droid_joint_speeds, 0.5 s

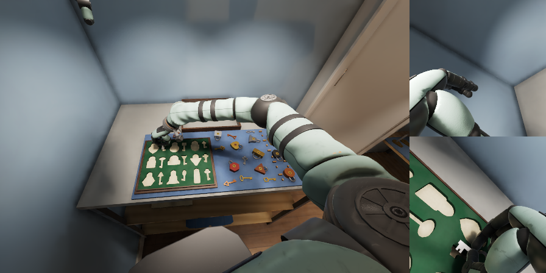R joints 76 36 -82 75 106 -43 -9, 546 -23 38, 0 0 -100, 39 92 0, 0, tips 15 29 91, 16 41 91, 5 37 54. L joints 150 42 -102 83 133 -100 100, 480 28 515, 13 15 -98, -98 -10 -15, 81, tips 13 10 103, 18 -89 104, 3 -90 105. Torso joints 288. Base. Head -22 45. Camera 111 -31 563, 60 -27 -76, -38 -93 3

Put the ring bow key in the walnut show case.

[-0.02, -0.02, 0.02, -0.03, 0.03, -0.01, -0.06, 1.00, 0.000, 0.000, 0.000, 0.000, 0.000, 0.000, 0.000, 0.000, 0.000, 0.00, 0.00, 0.00, 0.00, 0.00, 0.00, 0.00, 0.00, 0.000, 0.000, 0.000, 0.000, 0.000, 0.000, 0.000, 0.000, 0.000, 0.000, 0.000, 0.000, 0.000, 0.00, 0.00]
